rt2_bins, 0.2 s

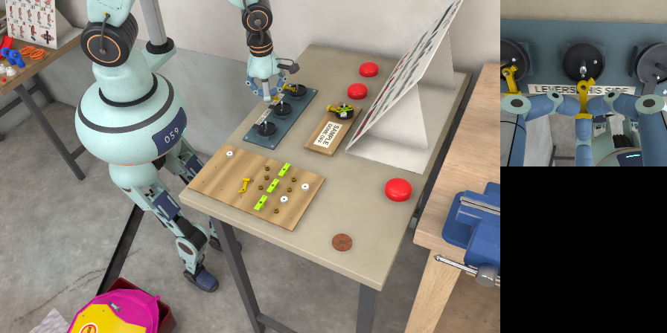R 313 166 47, -1 0 -100, -51 -86 1, 10, tips 0 -13 132, 11 6 132, -12 7 132. Base. Camera 820 -603 744, -44 54 -72, 86 49 -16

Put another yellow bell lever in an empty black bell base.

0 129 128 124 128 128 125 255 128 128 128 128 128 128 128 128 128 128 128 128
